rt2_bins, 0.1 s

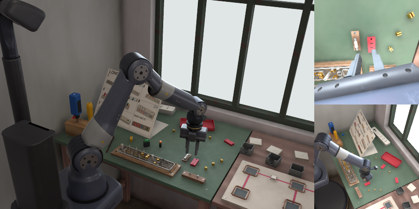R 444 -272 66, -1 0 -100, 22 -98 -1, 28. Base. Camera -666 -685 882, 79 42 -45, 48 -87 3

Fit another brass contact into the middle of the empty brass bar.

0 135 111 125 128 128 133 189 128 128 128
